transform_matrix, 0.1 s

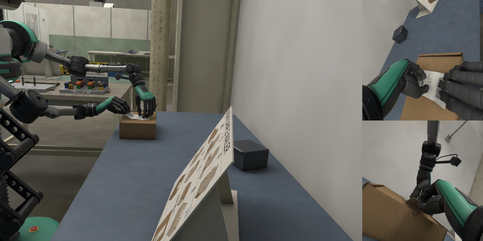R 549 142 904, 90 -4 -43, 43 1 90, 0, tips 15 39 125, 21 53 124, 4 52 125, -12 50 122, -27 51 109. L 620 135 892, -4 6 -100, -65 75 7, 18, tips 15 -31 124, 21 -63 125, 5 -64 125, -13 -65 121, -28 -67 110. Base. Camera 691 -1226 1232, 8 96 -26, 100 -7 6
right matrix: 0.032 0.433 0.901 0.549 0.999 0.005 -0.038 0.142 -0.021 0.901 -0.433 0.904; gripper: 0.000; thumb: 0.015 0.039 0.125; index: 0.021 0.053 0.124; middle: 0.004 0.052 0.125; ring: -0.012 0.050 0.122; little: -0.027 0.051 0.109
left matrix: -0.757 -0.652 -0.042 0.620 -0.653 0.754 0.062 0.135 -0.009 0.074 -0.997 0.892; gripper: 0.018; thumb: 0.015 -0.031 0.124; index: 0.021 -0.063 0.125; middle: 0.005 -0.064 0.125; ring: -0.013 -0.065 0.121; little: -0.028 -0.067 0.110
base: 0.000 0.000 0.000

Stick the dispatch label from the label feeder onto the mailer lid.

right matrix: 0.031 0.465 0.885 0.554 0.999 0.001 -0.035 0.142 -0.017 0.885 -0.465 0.908; gripper: 0.002; thumb: 0.015 0.037 0.124; index: 0.021 0.055 0.124; middle: 0.004 0.055 0.125; ring: -0.012 0.053 0.122; little: -0.027 0.054 0.109
left matrix: -0.757 -0.651 -0.057 0.619 -0.653 0.754 0.075 0.137 -0.006 0.094 -0.996 0.878; gripper: 0.025; thumb: 0.016 -0.030 0.124; index: 0.021 -0.071 0.127; middle: 0.004 -0.069 0.127; ring: -0.013 -0.065 0.122
